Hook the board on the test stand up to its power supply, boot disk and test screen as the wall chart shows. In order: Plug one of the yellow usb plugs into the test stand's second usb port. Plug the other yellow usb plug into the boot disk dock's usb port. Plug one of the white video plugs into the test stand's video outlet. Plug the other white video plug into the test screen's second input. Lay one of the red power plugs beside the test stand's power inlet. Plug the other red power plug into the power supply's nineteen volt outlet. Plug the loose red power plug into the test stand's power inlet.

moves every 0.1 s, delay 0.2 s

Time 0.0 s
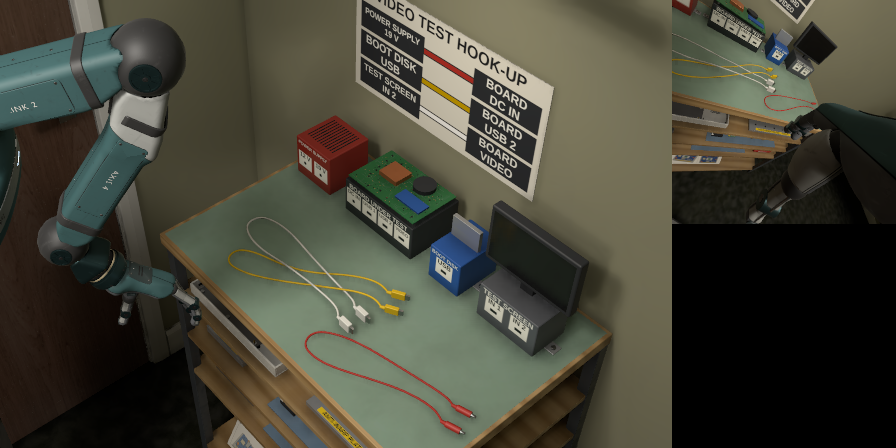C544 R428804511500600501600500510096t515488623i521606624m504606625e442674509

hold
B500500504
B500500513
B500500526
B500500538
B500500549
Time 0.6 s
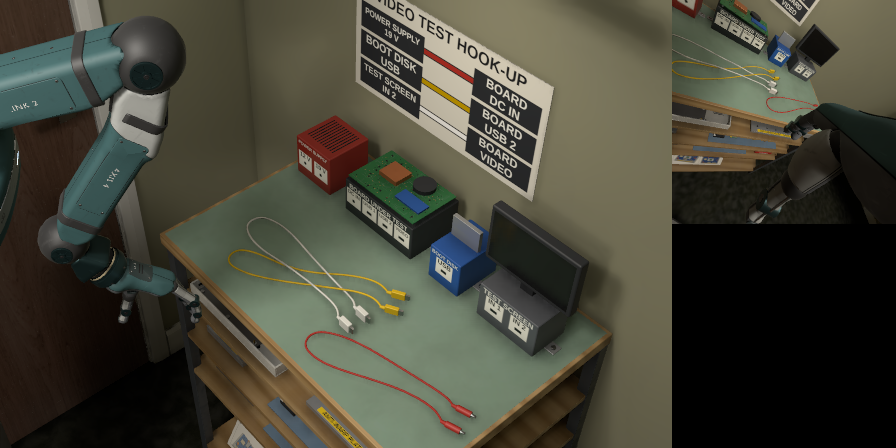C544 R428804516500600501599500515096t515488623i521606624m504606625e442674513

R500500501 B500500559
B500500566
B500500571
B500500574
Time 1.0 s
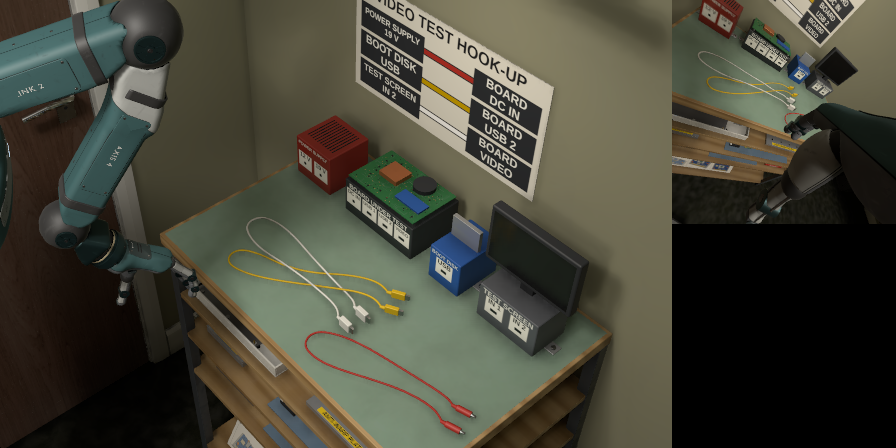C544 R424804529500600501595500531096t515488623i521606624m504606625e438674529

B500500575
B500500573
B500500569
B500500562
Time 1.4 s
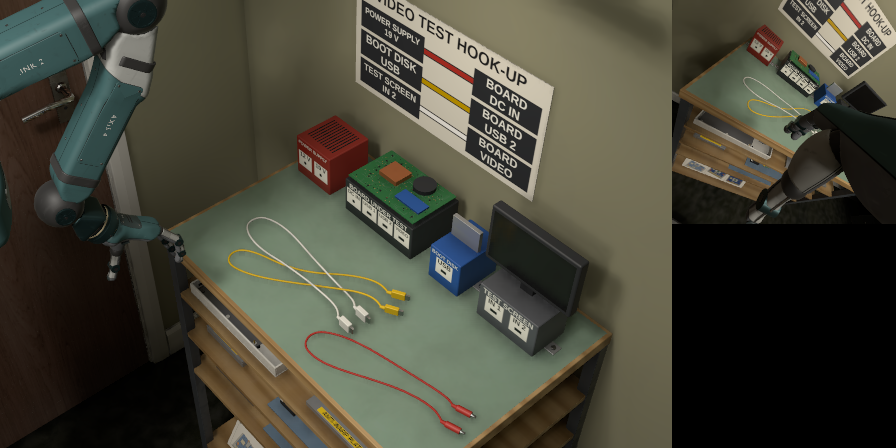C544 R415804546500600501586500552096t515488623i521606624m504606625e428674549

B500500554
B500500545
B500500533
B500500521
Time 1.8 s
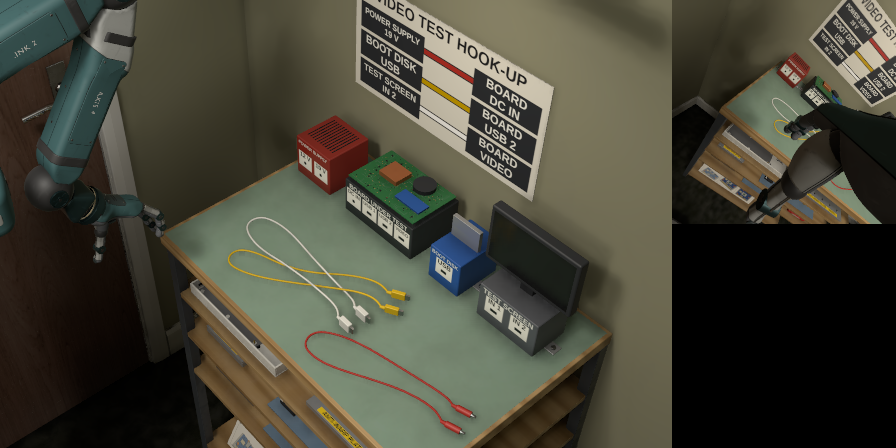C544 R406804557500600501576500565096t515488623i521606624m504606625e419674563

R500500499 B500500509
B503500509
B507500520
B512500535
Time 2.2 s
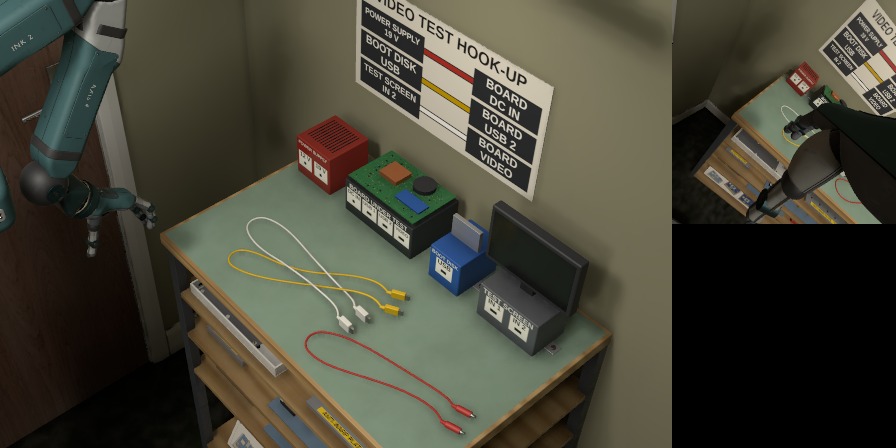C544 R403804560500600501572500569096t515488623i521606624m504606625e416674566

B516501549
R500500501 B520501560
B522501566
B523501569
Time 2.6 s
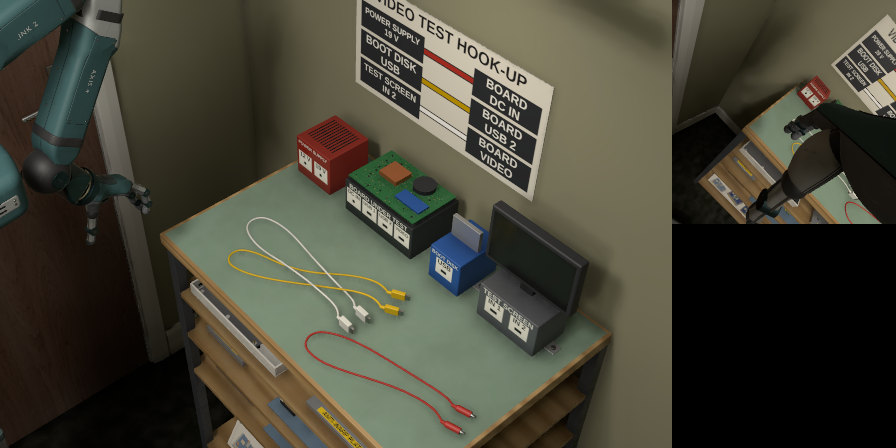C544 R399804572499600501562500578096t515488623i521606624m504606625e410674581

B523502571
B522502568
B520501559
B517501549
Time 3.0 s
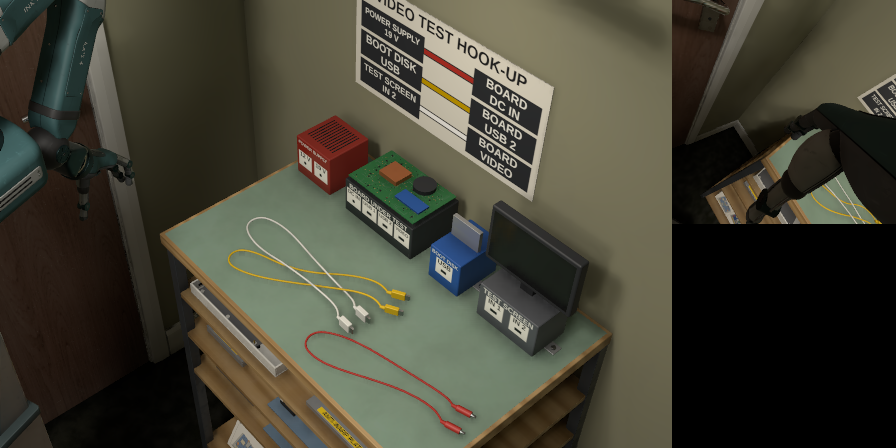C544 R389804590499600500544500590096t515488623i521606624m504606625e398674600

B513501539
B508500525
hold
hold
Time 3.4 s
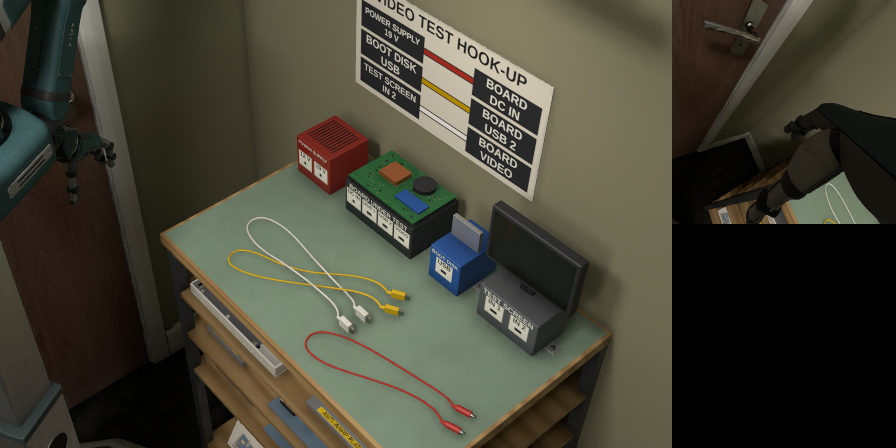C544 R381804599499600500532500595096t515488623i521606624m504606625e389674610

R501500499
hold
R500500501
hold
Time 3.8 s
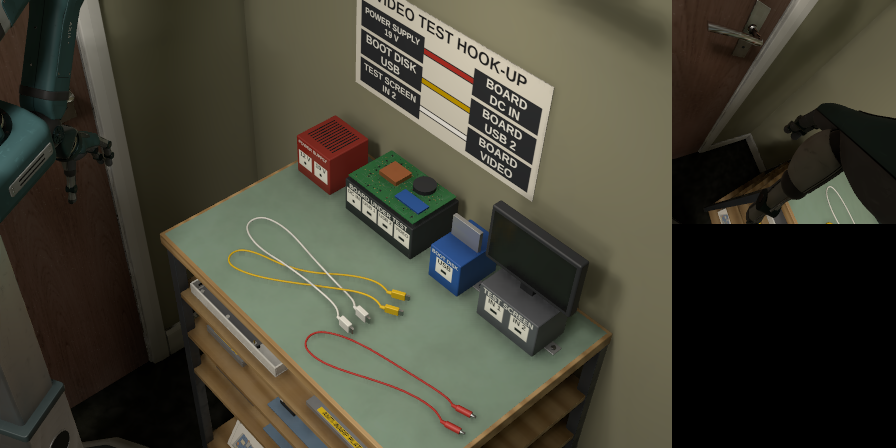C544 R382804598499600500533500594096t515488623i521606624m504606625e389674610

hold
hold
Rm500499500
Ri498500500m500485500
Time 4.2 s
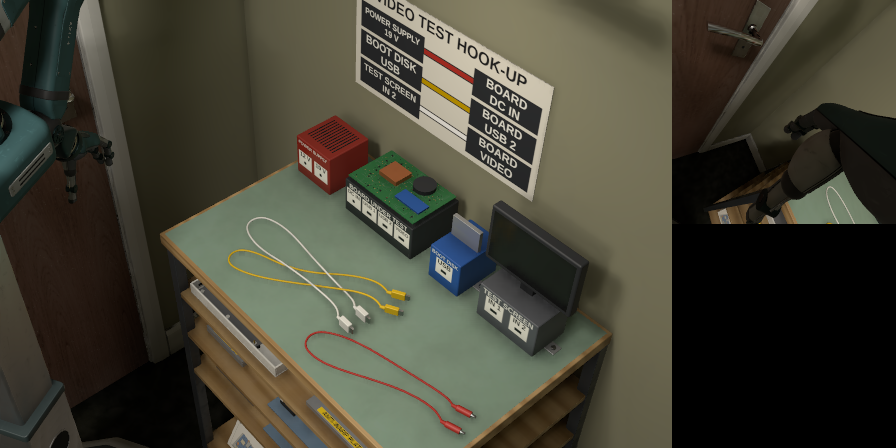C544 R381804598499600500533500594096t515488623i521606624m504606625e389674610

Ri496500500m500453485
Ri495500500m501445465
Rm502459453
Ri498500500m502483465
hold
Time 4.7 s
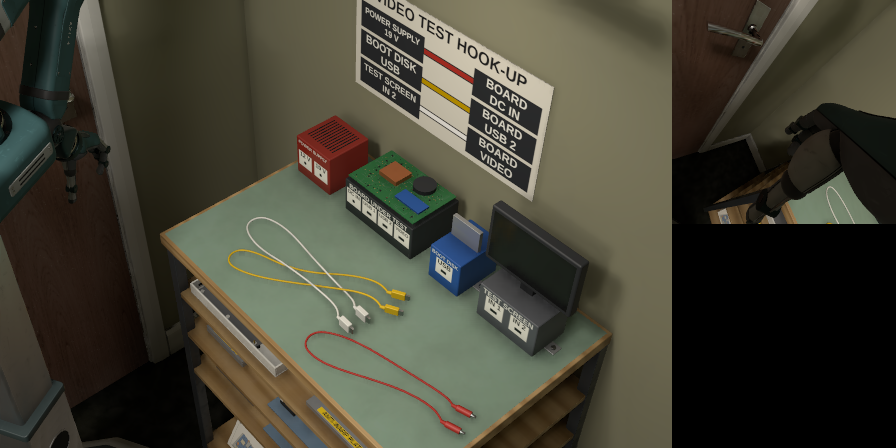C544 R381804598499600500533500594076t515488623i517605624m505553601e389674610

Rm501499494
hold
R508498504500500498500t500511501i500489501m500500499
R523496512501501495500
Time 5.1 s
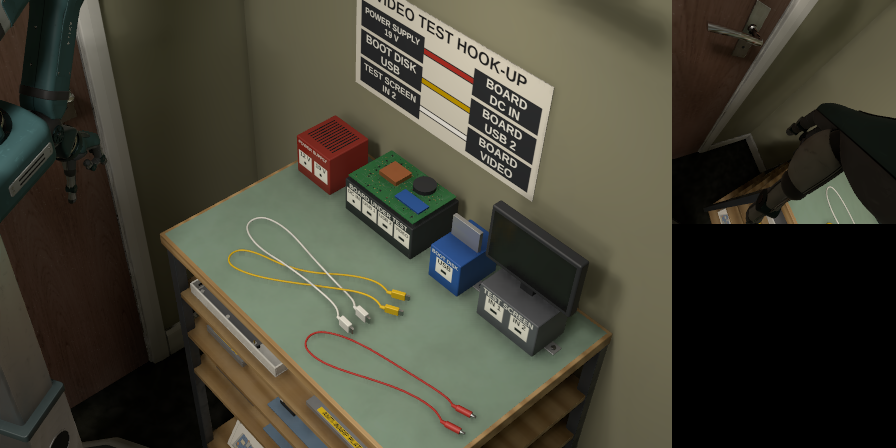C544 R381804598499600500533500594072t515488623i516605624m506544575e389674610

R538492519502501492500t500514501i500487501
R551488522502501489500t500512500i500487500
R558485519501502488500t500513500i500487500
R561483515500502488500t500512500i500488500
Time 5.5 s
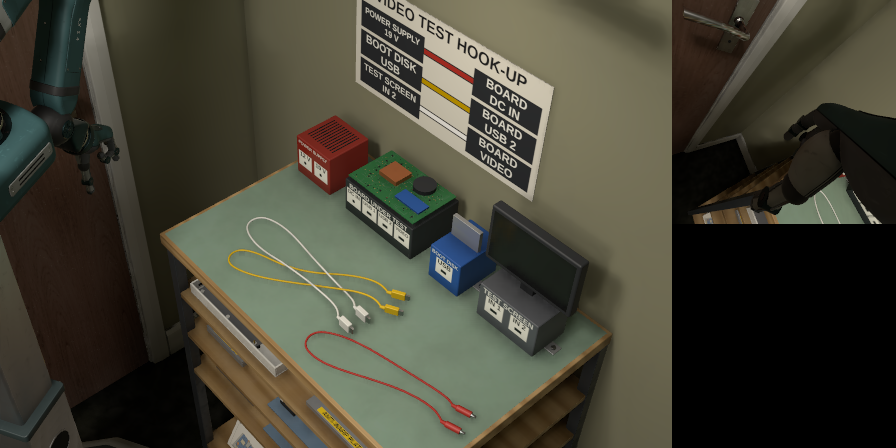C544 R394802605509600502533495594051t515501624i516591625m506544574e398667604

R561481510499502488500t500512500i500488500
R562479505499503488500t500510500i500488500
R562478501499503488500t500509500i500488500
R561476496498503488500t500509500i500495500
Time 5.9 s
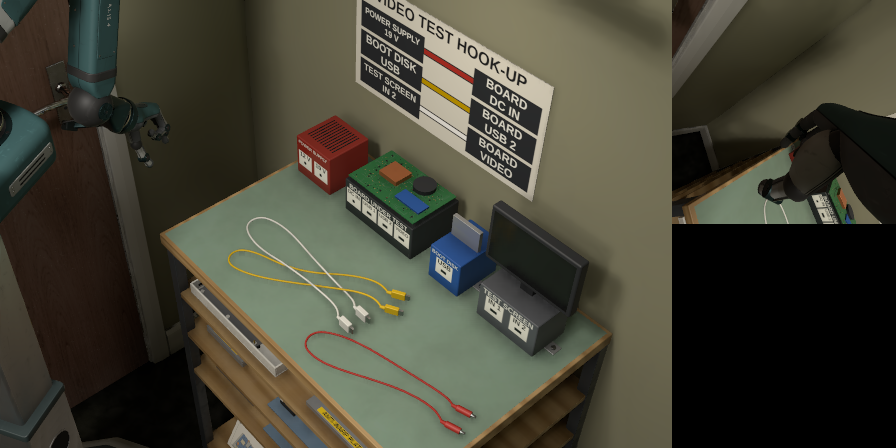C544 R424793612528596501535488593025t515518625i516573625m506544574e409657592

R560475492497503489500t500509500i499495500
R559474488496503489500t500503499i500494499
R558472483496503489500t501516495i502480494m500500498
R556471480495504489500t500506499i501494499m500499500
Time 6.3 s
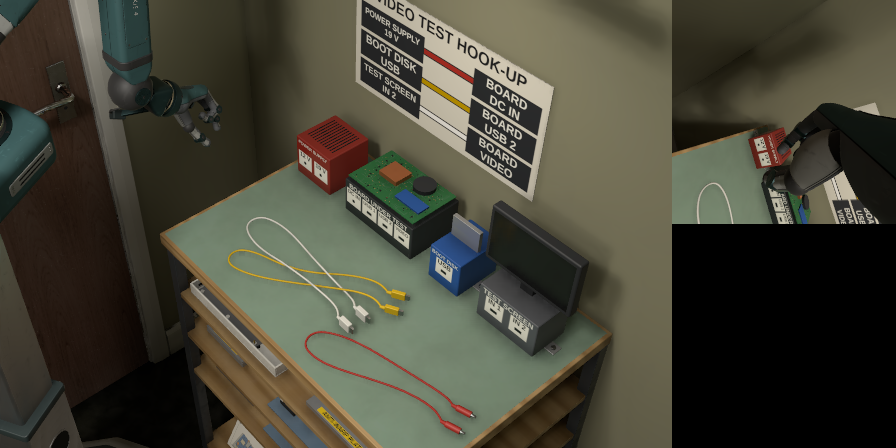C544 R451781609544590496537486592012t515527624i515565625m506544574e415649579

R554470477495504490500t501518495i502486495m500500498
R552469473495504490500t500497501i499505502m500500501
R550468470494504490500t499492503i498510503
R547468467493504491500
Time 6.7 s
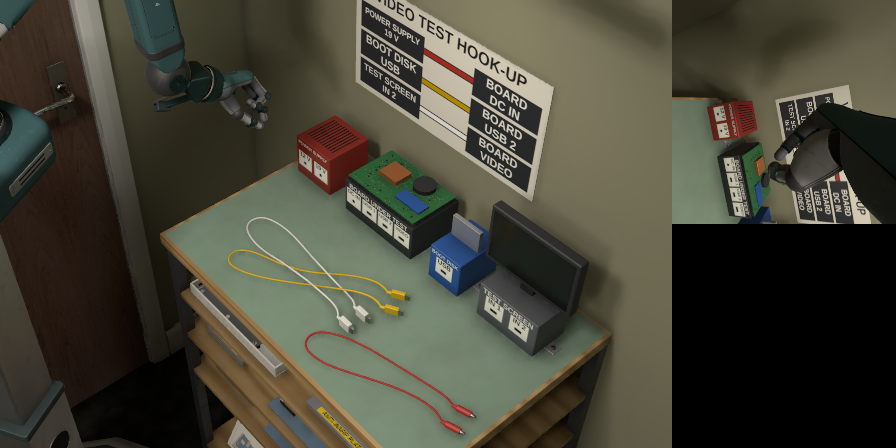C544 R476768600557581487540486591000t516539621i517552622m506544573e418641567

R545467465493504491500
R543466463493504491500t500499500
R540465460493504492500i500501500
R537464458493505492500
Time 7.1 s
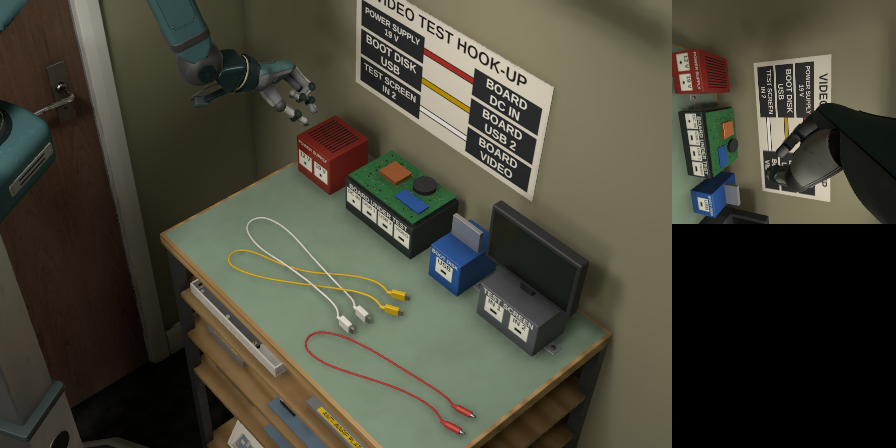C544 R494755587565572478543489590008t515530625i515563625m506544574e417635556

R534464456492505493500
R532464455492505493500
R528464454492505493500
R524464454492505493500
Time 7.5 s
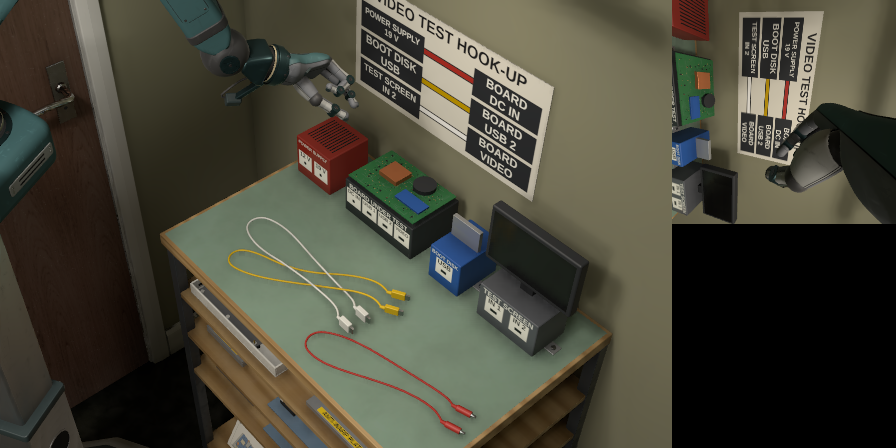C544 R512736567571560464549495587008t515530624i515563625m506544574e415630546

R519470460493504495500
R513477470495503497500
R507487481497502498500
R503495492
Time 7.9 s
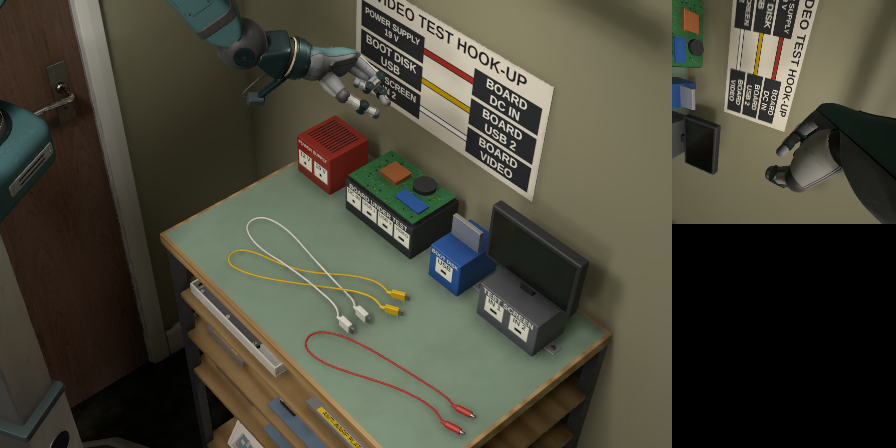C544 R520724551573551455553499585008t515530624i515563625m506544574e411627540

R501499497
hold
hold
hold
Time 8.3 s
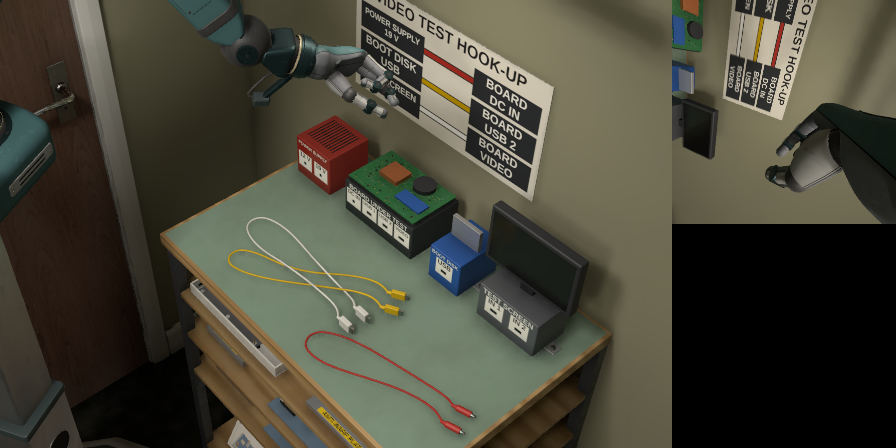C544 R521721548573549453554500584008t515530624i515563625m506544574e411626539

hold
R500502500
R500505500e500505500
R500508500e499509500
R500510500e499511500
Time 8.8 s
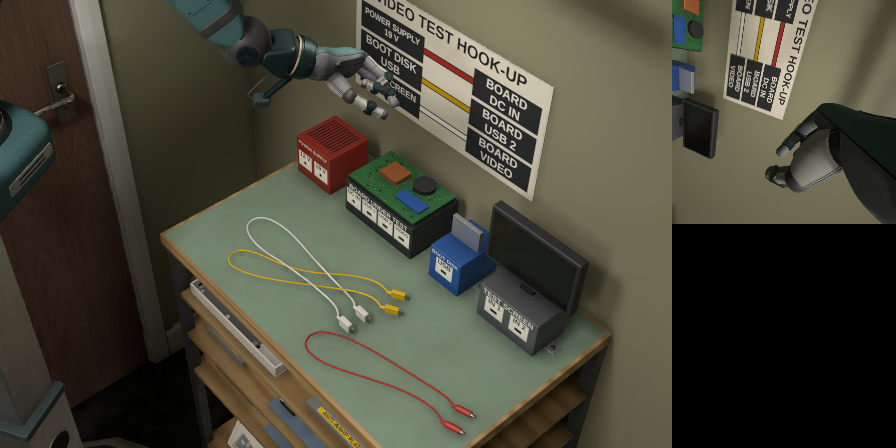C544 R521723548573549453554500584008t515530624i515563625m506544574e411627539

R500513500e500514500
R500517500e500517500
R500520500e500520500
R500523500e501522500
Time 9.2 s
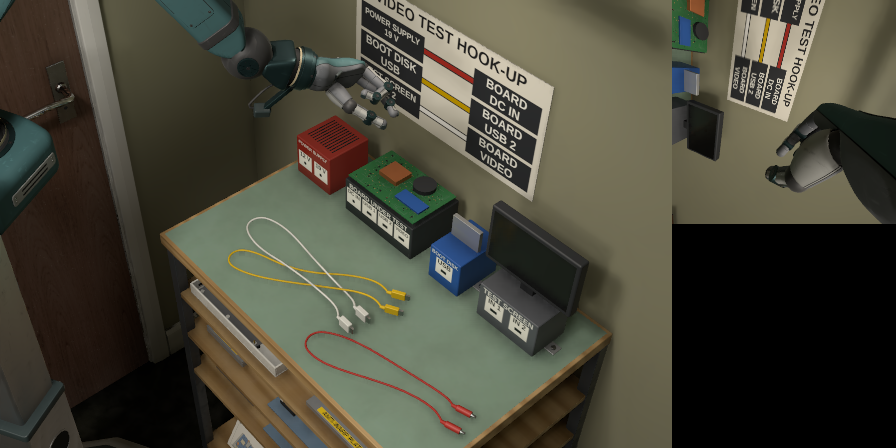C544 R521729548573549453554500584008t515530624i515563625m506544574e411633539

R500525500e503523500
R500524500e503522500
R500521500e501520500
R500519500e500519500
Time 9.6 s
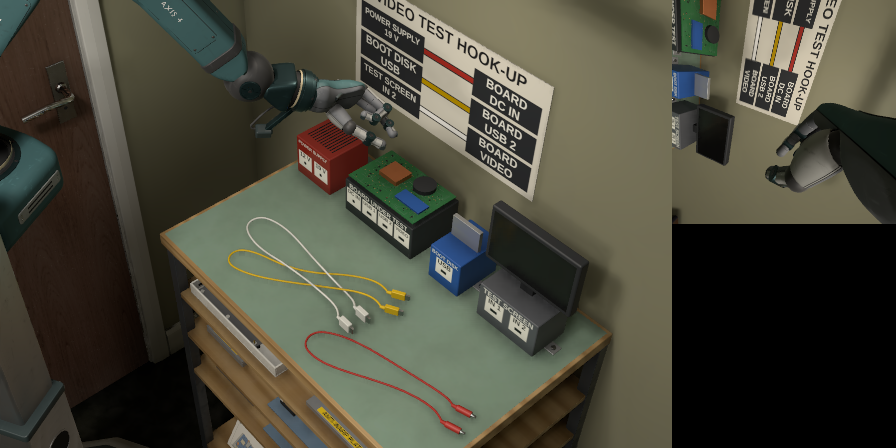C544 R521740548573549453554500584008t515530624i515563625m506544574e412643539

R500519500e500519500
R500518500e499519500
R500519500e499519500
R499520500e500520500
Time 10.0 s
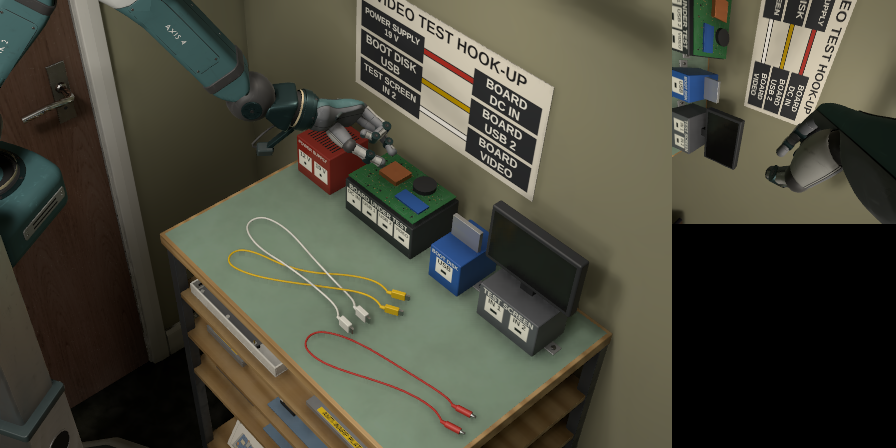C544 R521749548573549453554500584008t515530624i515563625m506544574e412652539

R500519500e500520500
R500520500e500520500
R500520500e500520500
R500519500e499520500
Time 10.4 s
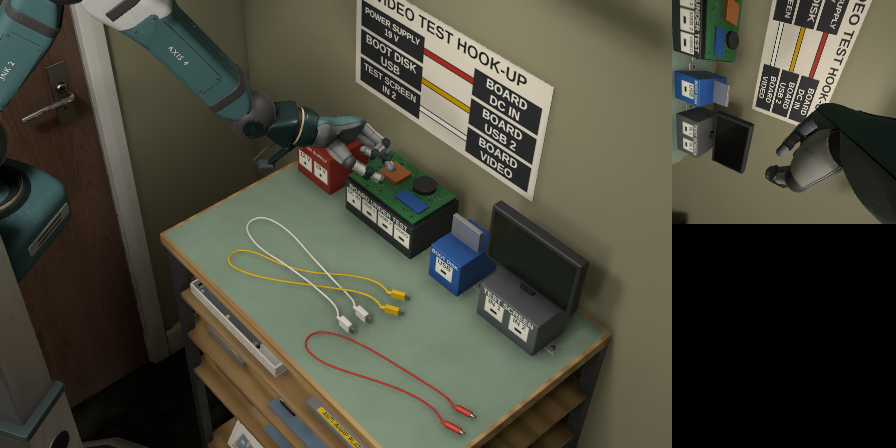C544 R521757548573549453554500584008t515530624i515563625m506544574e412661539

R500520500e500521500
R500521500e500521500
R500521500e500521500
R500520500e500521500
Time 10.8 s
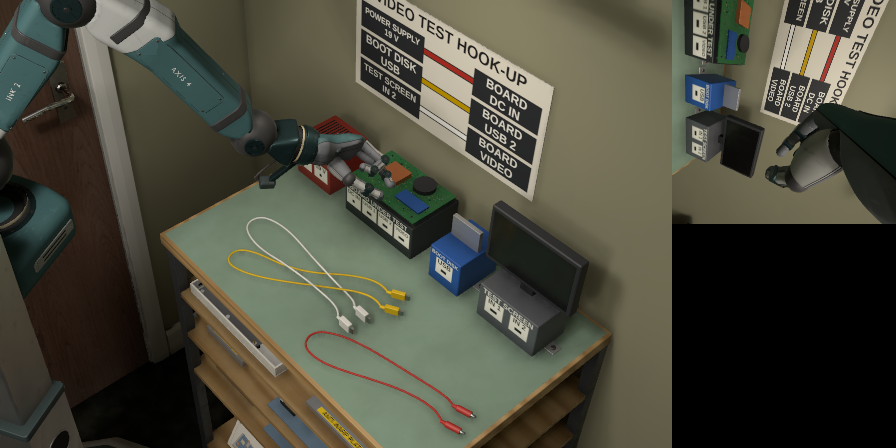C544 R521766548573549453554500584008t515530624i515563625m506544574e412670539

R500520500e500520500
R500519500e500520500
R500521500e500520500
R500521500e500521500
